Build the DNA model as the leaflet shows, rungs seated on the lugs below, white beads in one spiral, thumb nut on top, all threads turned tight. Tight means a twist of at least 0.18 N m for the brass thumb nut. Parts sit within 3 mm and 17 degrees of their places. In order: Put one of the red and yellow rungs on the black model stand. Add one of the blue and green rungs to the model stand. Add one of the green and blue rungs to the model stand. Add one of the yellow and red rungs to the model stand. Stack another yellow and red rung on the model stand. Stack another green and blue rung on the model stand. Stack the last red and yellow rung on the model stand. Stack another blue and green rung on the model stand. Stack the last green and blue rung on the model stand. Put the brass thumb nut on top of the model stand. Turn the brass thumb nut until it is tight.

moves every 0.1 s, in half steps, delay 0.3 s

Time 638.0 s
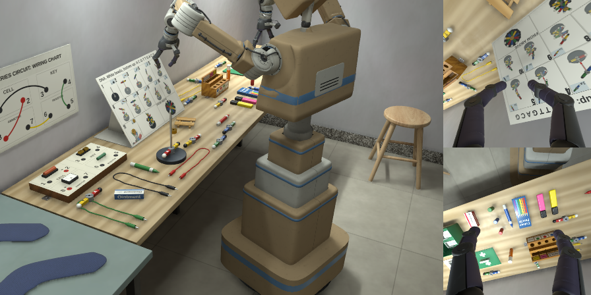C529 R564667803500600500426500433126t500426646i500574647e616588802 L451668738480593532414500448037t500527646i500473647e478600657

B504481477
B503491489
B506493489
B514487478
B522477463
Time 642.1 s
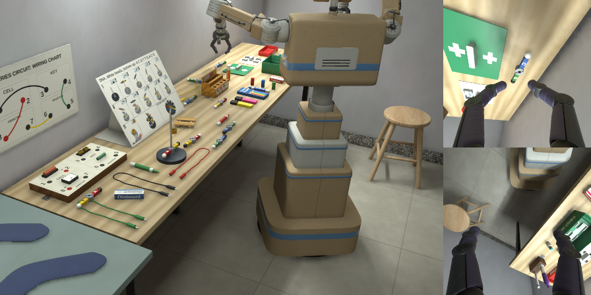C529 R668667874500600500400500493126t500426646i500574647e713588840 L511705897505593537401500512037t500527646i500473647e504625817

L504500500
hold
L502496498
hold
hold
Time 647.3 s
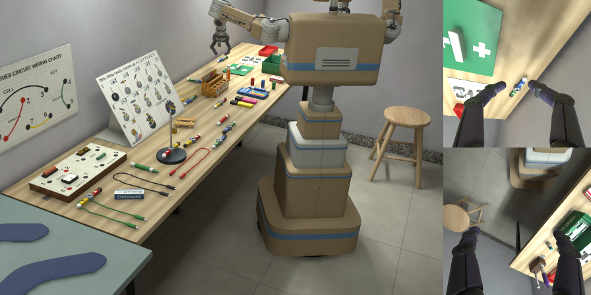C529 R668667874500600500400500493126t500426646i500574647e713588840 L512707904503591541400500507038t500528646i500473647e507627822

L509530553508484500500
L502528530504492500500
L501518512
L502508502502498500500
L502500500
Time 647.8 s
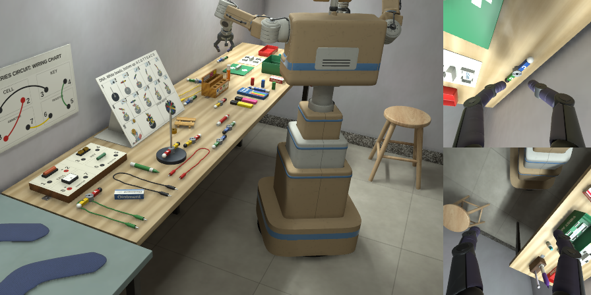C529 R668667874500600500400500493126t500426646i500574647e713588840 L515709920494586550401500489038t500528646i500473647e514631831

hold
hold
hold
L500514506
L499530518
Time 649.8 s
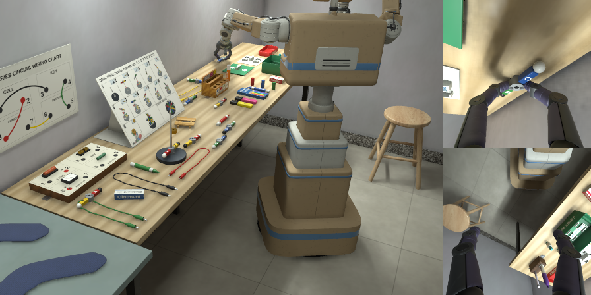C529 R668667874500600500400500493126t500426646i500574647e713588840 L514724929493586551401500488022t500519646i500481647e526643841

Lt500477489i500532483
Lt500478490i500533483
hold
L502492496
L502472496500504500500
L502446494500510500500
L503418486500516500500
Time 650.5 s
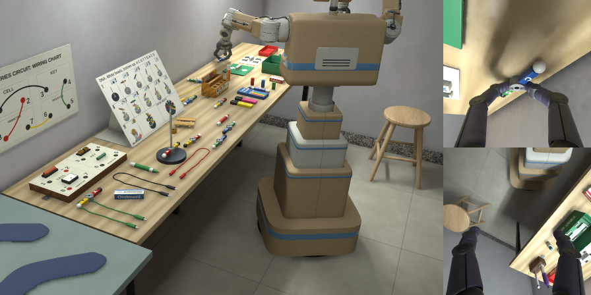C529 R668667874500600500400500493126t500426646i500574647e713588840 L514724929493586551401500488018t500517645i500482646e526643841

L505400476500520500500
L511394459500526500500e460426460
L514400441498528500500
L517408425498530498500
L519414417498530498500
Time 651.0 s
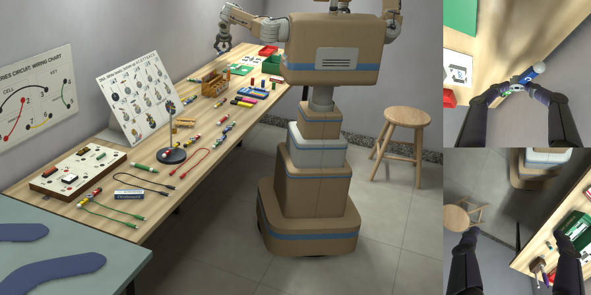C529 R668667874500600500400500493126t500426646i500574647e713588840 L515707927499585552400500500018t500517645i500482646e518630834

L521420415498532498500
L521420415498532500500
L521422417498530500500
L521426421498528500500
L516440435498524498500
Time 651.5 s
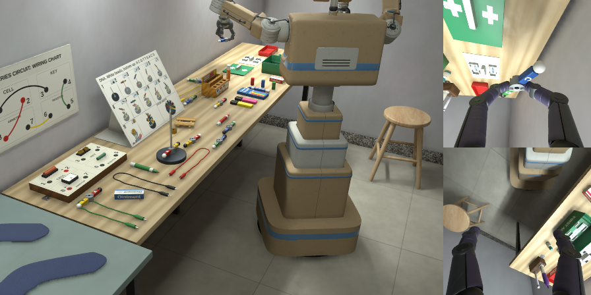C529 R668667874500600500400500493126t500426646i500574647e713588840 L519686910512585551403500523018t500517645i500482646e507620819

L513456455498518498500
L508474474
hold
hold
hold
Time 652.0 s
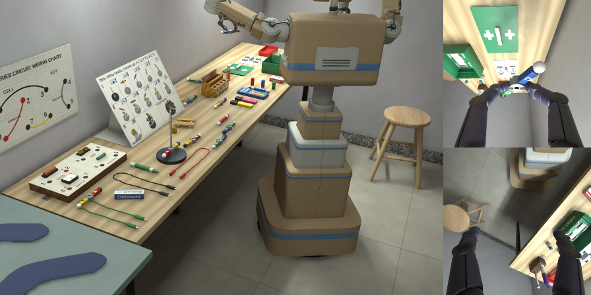C529 R668667874500600500400500493126t500426646i500574647e713588840 L523670892524585546411500545018t500517645i500482646e501615805

L502498496
hold
B498502507
B496505518
B492508532
B489511544
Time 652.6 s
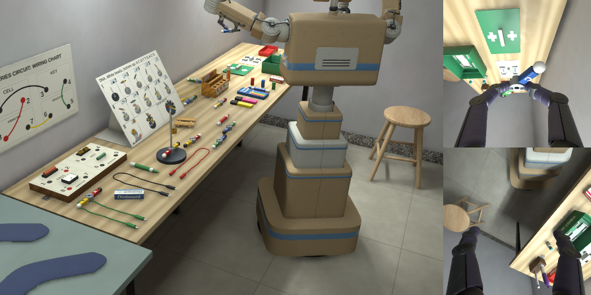C529 R668667874500600500400500493126t500426646i500574647e713588840 L523670891524586546411501545018t500517645i500482646e501615805

B486515556
B484517564
B482519573
B480519577
B479521582
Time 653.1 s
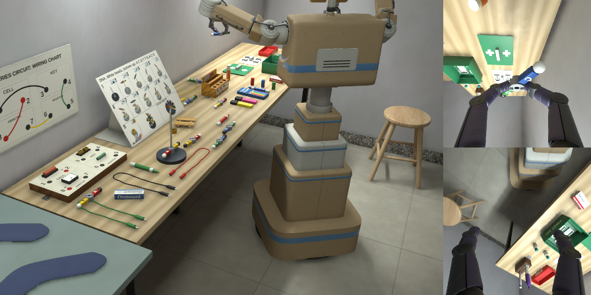C529 R652667872500600500402500481126t500426646i500574647e701588844 L506670872518586548406501534018t500517645i500482646e494615783

B480520580
B481520578
B481519573
B483517567
B485515557
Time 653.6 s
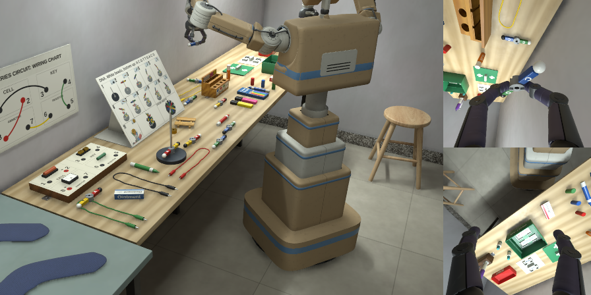C529 R617667862500600500411500455126t500426646i500574647e671588849 L476670822504586552400501507018t500517645i500482646e489615734

B488512546
B492509532
B496505520
B498502510
B499503511
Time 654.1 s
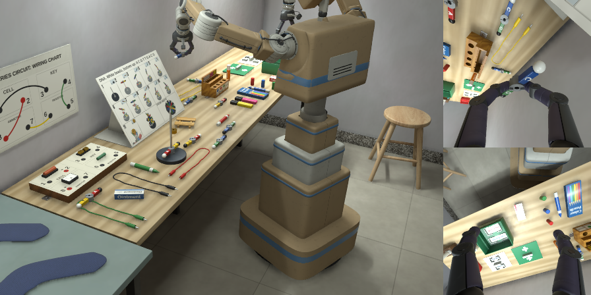C529 R592667847500600500423500436126t500426646i500574647e648588846 L463670777493586551401501485018t500517645i500482646e495615694

B500508521
B499513535
L500498494500500500500 B498518548
B498521559
B498524567
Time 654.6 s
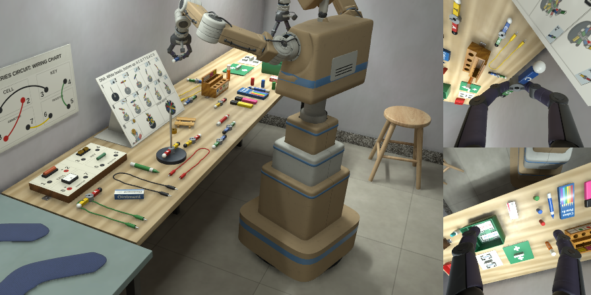C529 R585667843500600500427500432126t500426646i500574647e640588845 L461670765489586550402501479018t500517645i500482646e498615683

B496527575
B496529579
B496529579
L504496502 B496529582
B496528577
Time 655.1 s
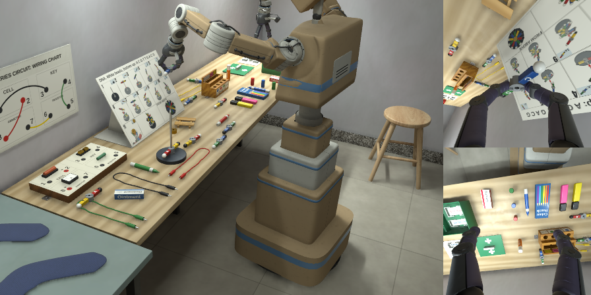C529 R558667824500600500444500417126t500426646i500574647e612588837 L453670721479586547409501458018t500517645i500482646e507615650

B497526571
B497523563
B497519553
B498515542
B499510529
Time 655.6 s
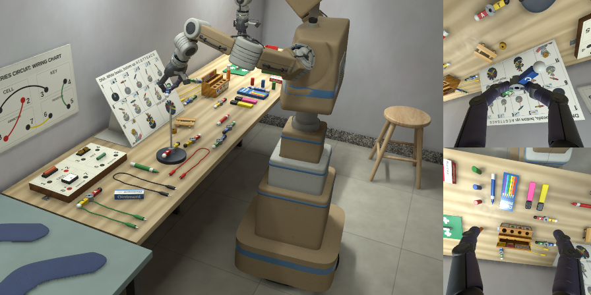C529 R529667789501600500470500405126t500426646i500574647e574588817 L459670660466586539425501433018t500517645i500482646e534615606

B500505514
hold
hold
hold
hold
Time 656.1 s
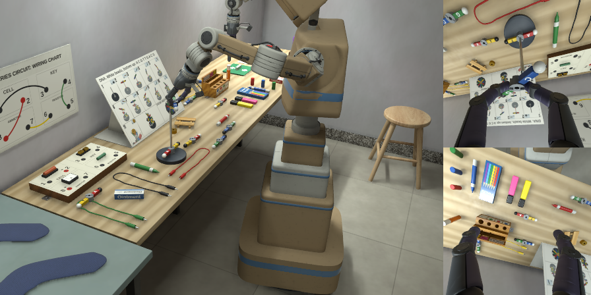C529 R521667774500600500481500402126t500426646i500574647e565588809 L466670638462586535433501426018t500517645i500482646e544615595

hold
hold
hold
L491498504
L478500504
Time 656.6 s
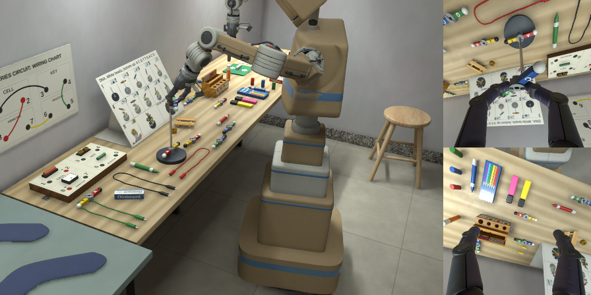C529 R521667774500600500481500402126t500426646i500574647e565588809 L466670639462586535433501426018t500517645i500482646e544615595

L473500506
L477500505
L487498505
hold
hold
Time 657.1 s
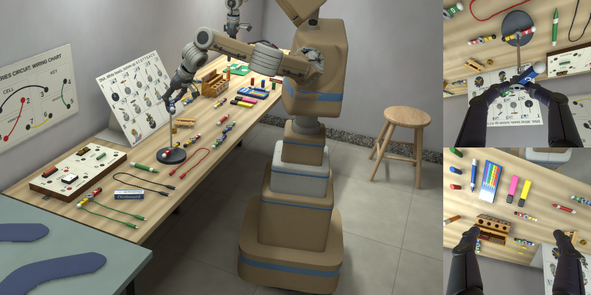C529 R521667775500600500481500402126t500426646i500574647e565588809 L462670639463586535433501426018t500517645i500482646e541614598

L504496501
hold
hold
hold
hold
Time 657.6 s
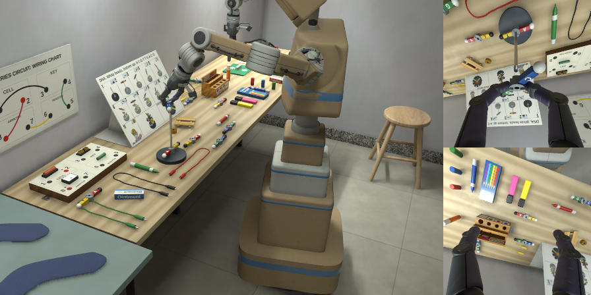C529 R521667775500600500481500402126t500426646i500574647e565588809 L460671640462586535433501426018t500517645i500482646e539614599

hold
L511502496
L518506490
L515508493
L507508496500502500500
L504510501
L502508502
L502504502
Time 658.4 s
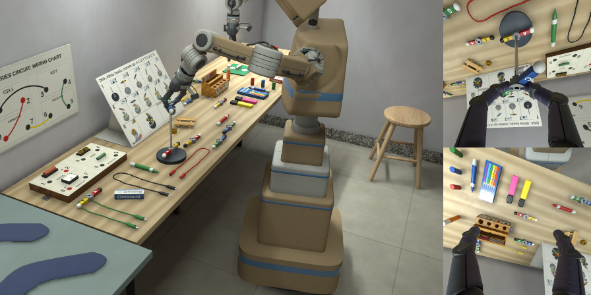C529 R521667774500600500481500402126t500426646i500574647e565588809 L462672638462586535433501426018t500517645i500482646e541616597

hold
hold
hold
L504520501
L504546501
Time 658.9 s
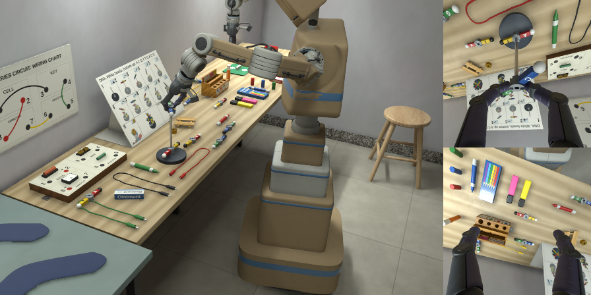C529 R521667775500600500481500402126t500426646i500574647e565588809 L462675638463586535432501426018t500517645i500482646e541617596

L502568502
L502576502
L504580501
L504578501
L502578502e488530502
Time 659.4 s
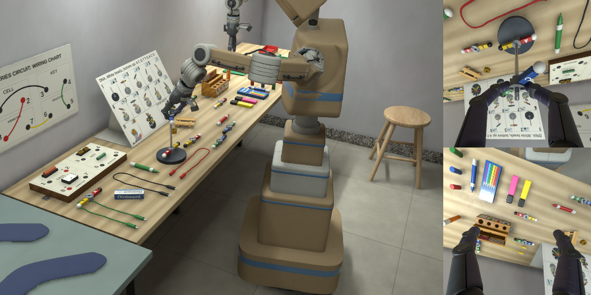C529 R521667775500600500481500402126t500426646i500574647e565588809 L462685638463586535432501426018t500517645i500482646e541621595

L502576502
L502566502
L504554501
L502534502
L502520502
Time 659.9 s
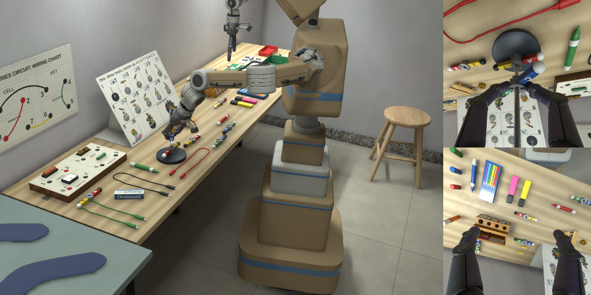C529 R521667775500600500481500402126t500426646i500574647e565588809 L462706638463586535432501426018t500517645i500482646e539629594

L502508502
hold
hold
Lt500489496i500518493
Lt500501500i500501500
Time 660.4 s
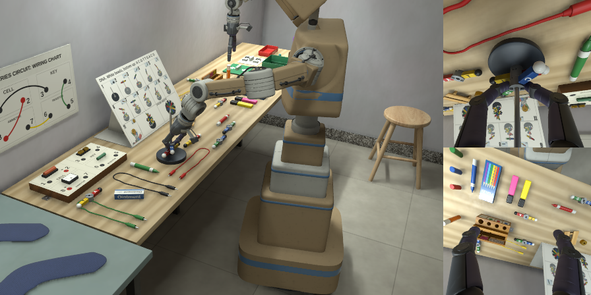C529 R521667775500600500481500402126t500426646i500574647e565588809 L462714638462586535432501426019t500517645i500482646e538633595

Lt500502500i500498500
Lt500504500i500496500
Lt500507500i500493500
Lt500508500i500493500
Lt500505500i500495500
Li500498500
R498502511501498504500t500512500i500488500 L507486496
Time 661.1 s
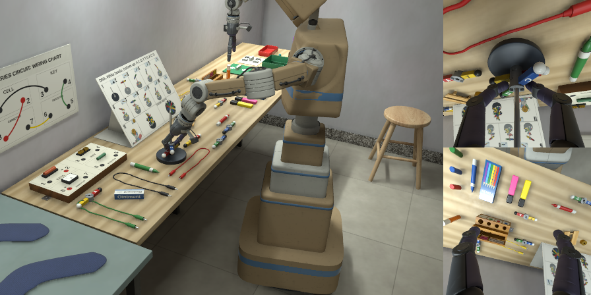C529 R521667775500600500481500402126t500426646i500574647e565588809 L462714638463586535432501426031t500524645i500476646e538633595

R490512529502496508500 L516472489
R480522551501492514500t500510499i500490499 L527452480
R472532573502488520500t500507499i500490499 L535436470
R465536587503488522500t500506500i500489500 L533424463
R460536594503488522500t500506500i500488500 L524420458
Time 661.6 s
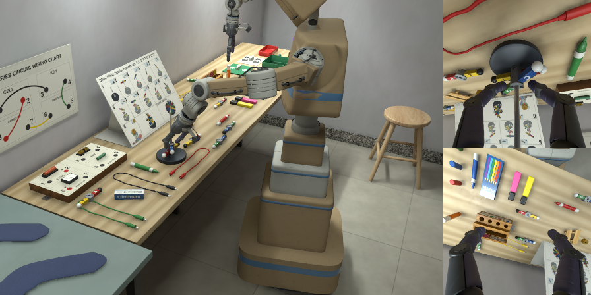C529 R519669778497600501483500401109t500437646i500562647e565588811 L464711636462586535433501426038t500527645i500473646e539633593

R458532594502490518500t500506500i500488500 L513430463
R456530595503492514500t500507500i500488500 L504446471
R455526597502494512500t500508500i500488500e501544543 L500464482498500500500
R455526597502496512500t500508500i500488500e497554544
R457532597500496512500t500508500i500488500e496554542 L502492500
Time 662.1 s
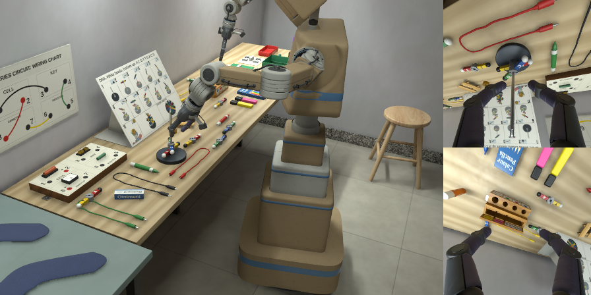C529 R509678800481598501493499400083t500447646i500546647e569595826 L470693627462586535432501426038t500527645i500473646e549629587

R458540594500494512500t500508500i500494500e498558539
R461550586501492514500t500509500i500495500
R461564578501490516500t500512500i500496500 L504498501
R460572563501490516500t500508500i500499500e491570526
R461580547500490512500t500505499i500489498e480572514
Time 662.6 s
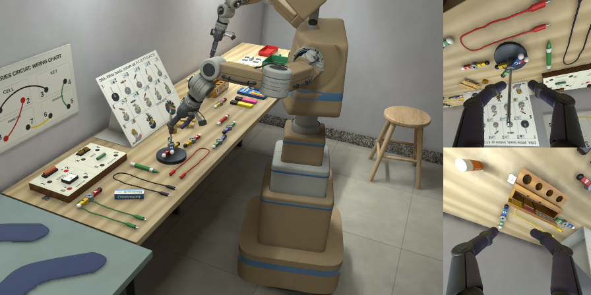C529 R497687824472596500498499400055t500460646i500531647e569608837 L469690625462586535432500426038t500527645i500473646e549628587

R467574527500490508500t500504500i500499500e476558501
R477554509501492504500t500507499i500490498e478536492
R487532499501496504500t500502501i500503501e482524491
R493516497500498502500e488510492
R498504500e491508494
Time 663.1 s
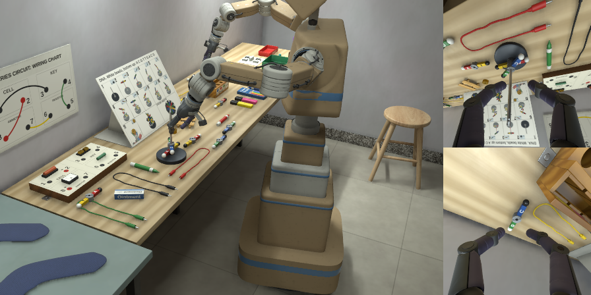C529 R487707837464593497508500400034t500473646i500523646e566625842 L469690625462586534432500426038t500527645i500473646e549628587

Re495506497
hold
Ri500501500
hold
R502498500
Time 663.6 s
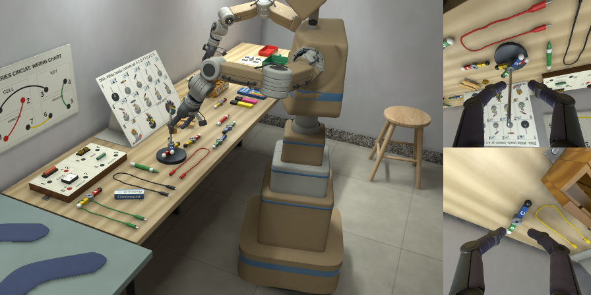C529 R486710837463593497509500400037t500472647i500526647e564627841 L469690625462586535432500426038t500527645i500473646e549628587

R502502500
R496518499
R489534498500498500500
R484546499
R484546499
R485542499
R489534498
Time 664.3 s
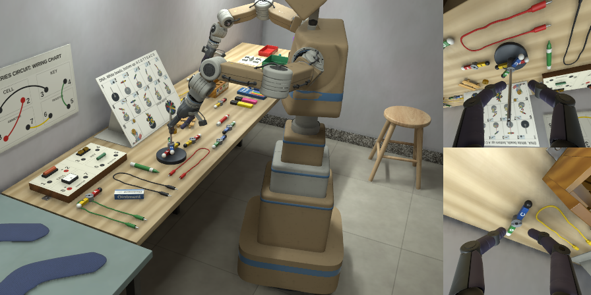C529 R484714836463593497509500400038t500472647i500527647e563629840 L469690625462586535433500426038t500527645i500473646e549628587

R496518499
R500506500
hold
Rt500507500i500494500
Rt500513500i500488500
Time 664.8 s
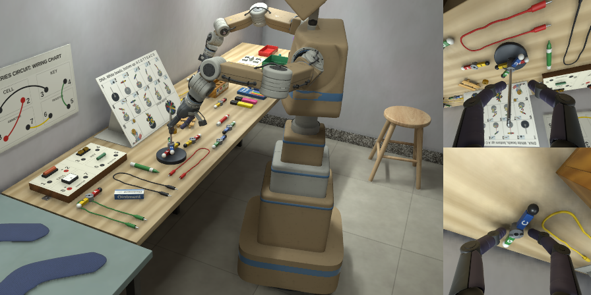C529 R480724836463593497510500400038t500472647i500527647e558636836 L469690625462586535432500426038t500527645i500473646e549628587

R502496502t500512500i500487500
Rt500505498i500494498
Rt500511494i500482492
Rt500519490i500471485
Rt500522489i500468483
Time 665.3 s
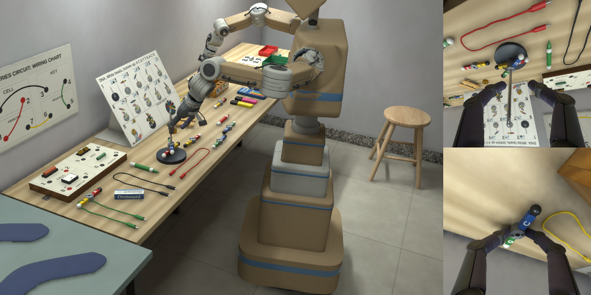C529 R480724836463593497510500400022t500482647i500520648e558636836 L469690625462586535433500426038t500527645i500473646e549628587

Rt500522490i500468483
Rt500522490i500467483
hold
hold
hold
hold
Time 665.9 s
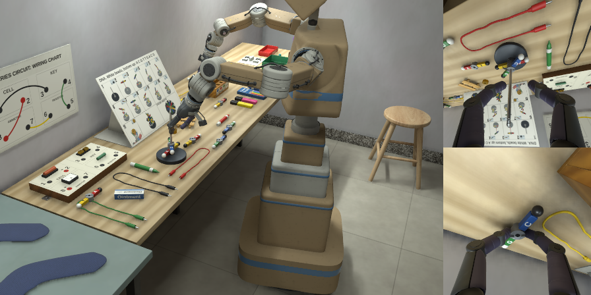C529 R480724836463593497510500400019t500483645i500518646e558636836 L469690625462586535432500426038t500527645i500473646e549628587

R506496501
R506494501
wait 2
R502498500
R502494500
R504474499
R504446499
R502416502
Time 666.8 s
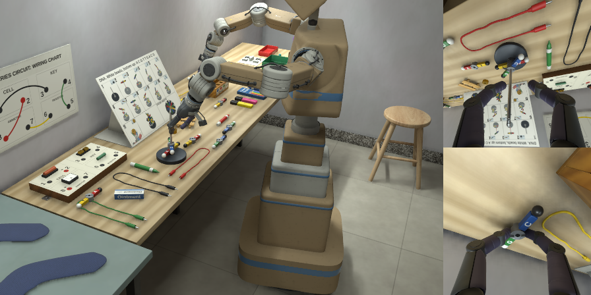C529 R480723836463593497510500400019t500483645i500518646e558636837 L469690625462586535433500426038t500527645i500473646e549628587

R504394501e507436493
R508384498500496500500
R513388495500490500500
R527414490500478500500
R538444484500466500500
